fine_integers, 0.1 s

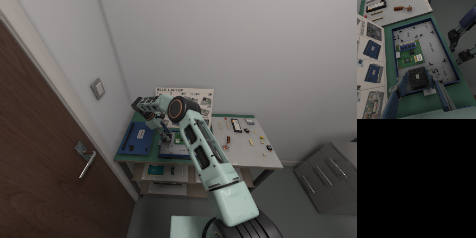R 571 229 75, -2 -51 -86, -100 2 1, 52. Base. Head 2 43. Camera 3 138 752, 73 3 -68, 3 -100 0
57117,22865,7539,18973,-19322,5157,5240,0,0,0,349,7513

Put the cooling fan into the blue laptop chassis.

57156,22737,7621,19028,-19328,5157,4539,-19,-6,1,368,7512
